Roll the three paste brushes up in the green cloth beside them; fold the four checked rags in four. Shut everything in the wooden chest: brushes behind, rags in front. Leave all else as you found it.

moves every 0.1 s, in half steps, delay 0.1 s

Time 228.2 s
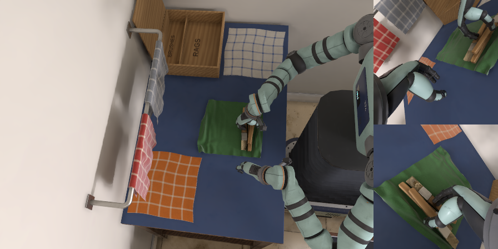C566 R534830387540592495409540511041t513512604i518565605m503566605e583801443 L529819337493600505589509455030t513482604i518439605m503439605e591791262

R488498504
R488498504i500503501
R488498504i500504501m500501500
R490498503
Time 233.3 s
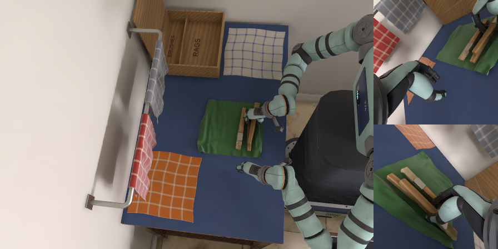C566 R538833393500600500403500522017t513521605i518552606m504552606e592806455 L529819337493600505589509455030t513482604i518439605m503439605e591791262

Rt501511497i500495498m500498498
Rt501512496i499494497m500496498
hold
Rt501512497i499492497m500494498
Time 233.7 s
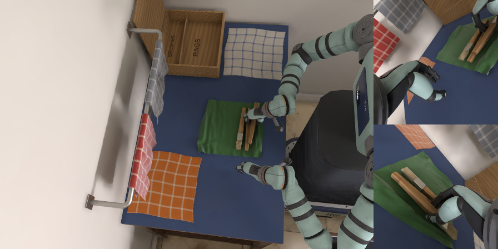C566 R538833393500600500403500522016t513523604i518552605m504552605e592806455 L529819337493600505589509455030t513482604i518439605m503439605e591791262

hold
hold
hold
hold
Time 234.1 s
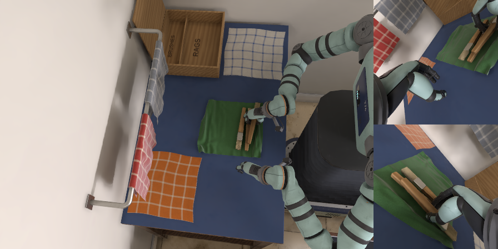C566 R538833393500600500403500522016t513523604i517551605m503551605e592806455 L529819337493600505589509455030t513482604i518439605m503439605e591791262

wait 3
R502492500
R500484500
R494478501e488492498
R490476499500498500500
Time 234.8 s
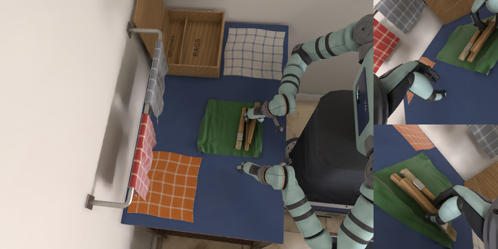C566 R537830393500600500403500522016t513523604i517551605m503551605e591805454 L529819337493600505589509455030t513482604i518439605m503439605e591791262

R480480499
R471484498500496500500
R467488496500494500500t500512497i500493498m500496498
R465492496500494500500
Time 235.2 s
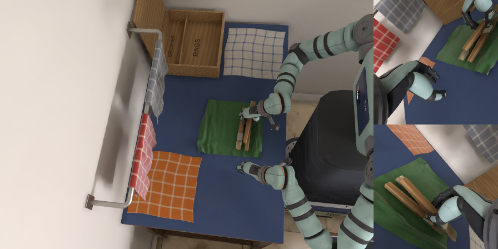C566 R531827392501600500402501519016t513523604i517551605m503551605e586802453 L529819337493600505589509455030t513482604i518439605m503439605e591791262

R465496496500496502500
R465500496498496502500
R466504498498494500500
R466506498500494500500e478476501
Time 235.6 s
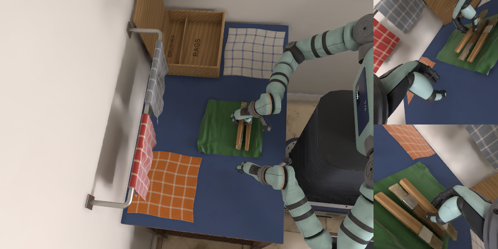C566 R523828391501600500401501516016t513523604i518552605m503552605e581798452 L529819337493600505589509455030t513482604i518439605m503439605e591791262

R467508498500496502500e480478499
R470506500500496502500
R478504501
R488500500498498500500
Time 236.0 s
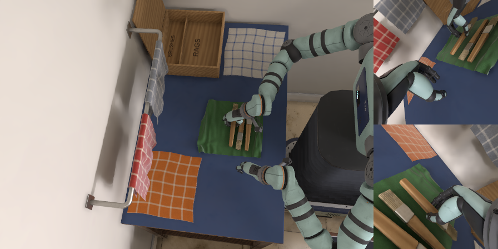C566 R516830391500600501401500513016t513523604i518552605m503552605e578794452 L529819337493600505589509455030t513482604i518439605m503439605e591791262

R496498501
hold
hold
hold
R502500500
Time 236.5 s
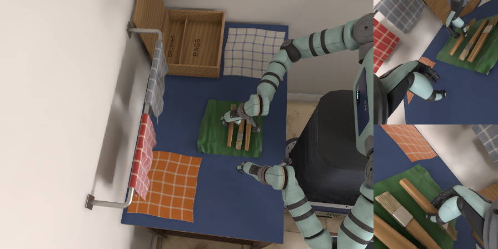C566 R515830391500600500401500512016t513523604i518552605m503552605e578794452 L529819337493600505589509455030t513482604i518439605m503439605e591791262

R502504500500498500500
R500508502500494500500
R499512504500494500500
R500514502
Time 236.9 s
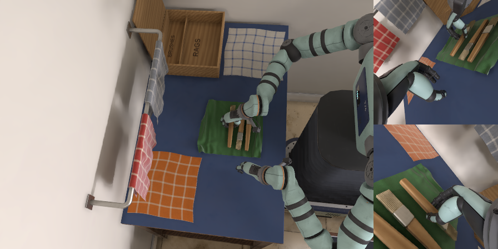C566 R515833391500600500400500509016t513523604i518552605m503552605e578794452 L529819337493600505589509455030t513482604i518439605m503439605e591791262

R502514500500498500500
R502510502
R502506502
hold
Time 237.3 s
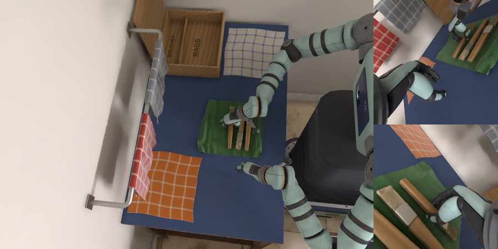C566 R515836391500600500400500508016t513523604i518552605m503552605e578795452 L529819337493600505589509455030t513482604i518439605m503439605e591791262

hold
hold
R502498502t500506498i500496499m500498499
Rt500501500i500499500m500499500
Rt500499500i500501500m500501500
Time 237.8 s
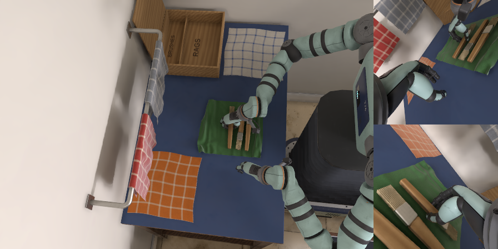C566 R515836391500600500400500508016t513523604i518552605m503552605e578795452 L529819337493600505589509455030t513482604i518439605m503439605e591791262

Rt500498500i500502500m500502500
Rt500498500i500502500m500503500
Rt500497500i500503500m500503500
Rt500496500i500506500m500507500
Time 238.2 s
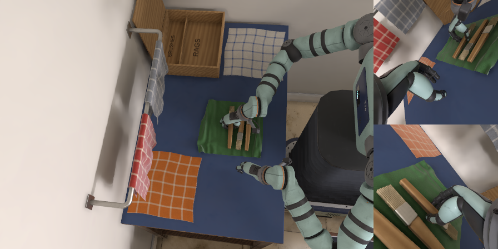C566 R515836391500600500400500508021t513520604i518554605m503555605e579795452 L529819337493600505589509455030t513482604i518439605m503439605e591791262

Rt500498500i500506500
Rm500504500
hold
hold
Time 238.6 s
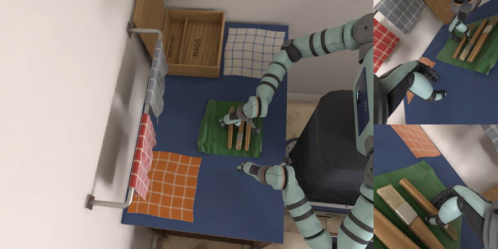C566 R515836391500600500400500508029t513518604i518560605m503560605e579795452 L529819337493600505589509455030t513482604i518439605m503439605e591791262

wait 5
R502492500
R502488500
R502480502
R502474502
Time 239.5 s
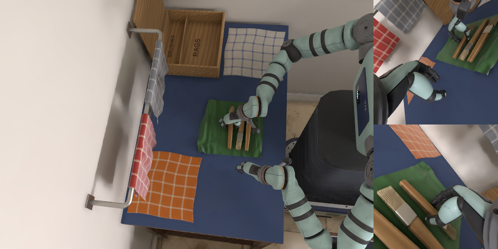C566 R515834391500600500400500508030t513518604i518560605m503561605e578794452 L529819337493600505589509455030t513482604i518439605m503439605e591791262

R508474501
R514474500500502498500
R518478500500506498500
R524484497499508496500
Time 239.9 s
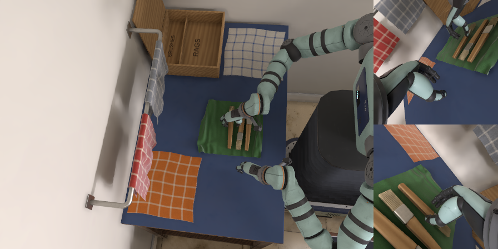C566 R517829390501600500401501510030t513518604i518560605m503561605e578795452 L529819337493600505589509455030t513482604i518439605m503439605e591791262

R528490496499508496500e501506494
R528494496499508494500
R526498497499508494500
R524502497499508496500
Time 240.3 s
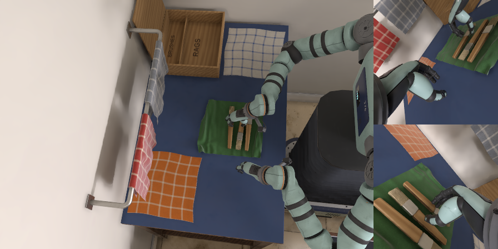C566 R523828389506600499402506517030t513518604i518560605m503561605e580797451 L529819337493600505589509455030t513482604i518439605m503439605e591791262

R520502499500506498500
R514500500500504498500
R508498501
hold
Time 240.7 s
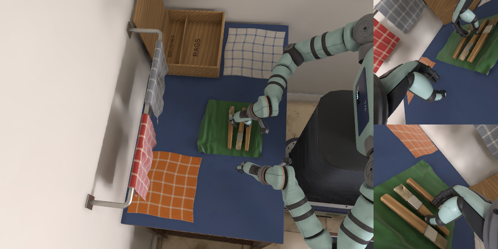C566 R526829389507600499402507520030t513518604i518560605m503561605e581799450 L529819337493600505589509455030t513482604i518439605m503439605e591791262

hold
R502500500t500501500i500499500m500499500
R502504500t500506499i500497499m500498499
R502510502t500502500i500498500m500498500
R502512502t500504500i500498500m500499500
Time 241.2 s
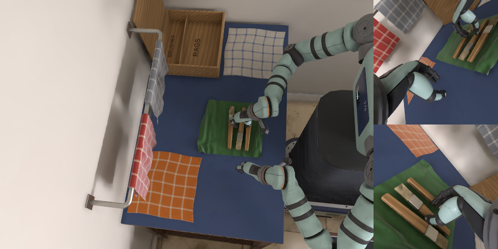C566 R526830389507600499402507520025t513521604i518558605m503559605e581799450 L529819337493600505589509455030t513482604i518439605m503439605e591791262

R502512500t501506499i500496500m500498500
R502512500t500499500i500501500m500499500
R502510500i500501500
R502508502i500502500m500501500
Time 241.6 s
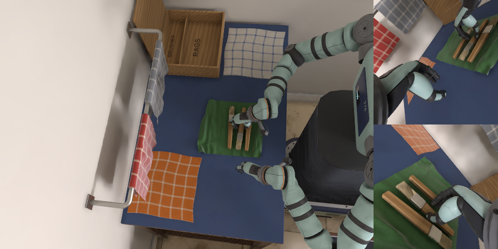C566 R526833389507600499402507520021t513523604i518557605m503558605e582799450 L529819337493600505589509455030t513482604i518439605m503439605e591791262

R502508502
R502506502
R502504502
R502504502
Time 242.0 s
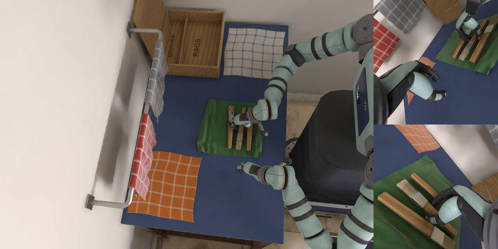C566 R526835389506600499402506520024t513521604i518558605m503557605e582800450 L529819337493600505589509455030t513482604i518439605m503439605e591791262

hold
hold
R502498502 L502496502
Rm501501501
